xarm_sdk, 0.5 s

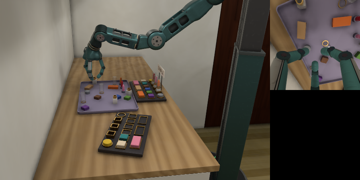R 634 176 98, 0 0 -100, -92 38 0, 35, tips 0 -26 153, 22 13 152, -23 13 153. Base. Camera 90 1280 510, 25 -89 -37, -96 -28 2
arm.set_servo_cartesian([633.5, 176.0, 97.9, -180.0, 0.0, -112.5])
arm.set_gripper_position(199)
arm.move_thumb(0.0, -25.5, 152.5)
arm.move_index(21.9, 12.7, 152.4)
arm.move_middle(-22.5, 13.0, 152.6)
base.move(0.0, 0.0, 0.0)

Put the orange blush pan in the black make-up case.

arm.set_servo_cartesian([627.3, 163.8, 108.8, -179.9, 0.0, -116.5])
arm.set_gripper_position(153)
arm.move_thumb(0.0, -23.0, 151.5)
arm.move_index(18.9, 10.6, 151.4)
arm.move_middle(-19.0, 11.0, 151.5)
base.move(0.2, 0.0, 0.0)
